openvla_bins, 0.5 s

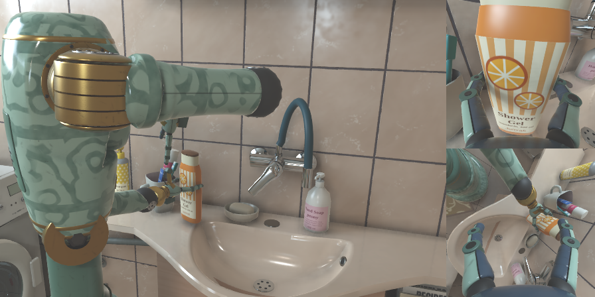R -143 -1 959, -26 78 57, -23 -62 75, 83, tips 0 -50 96, 0 50 97. L -99 102 1184, 64 -20 74, 77 19 -61, 73, tips 0 41 97, 0 -42 97. Camera 560, 2 -96 -28

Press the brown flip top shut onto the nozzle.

127 124 114 128 128 128 255 128 128 128 128 128 128 144 121 176 128 113 124 177 128 128 128 128 128 128
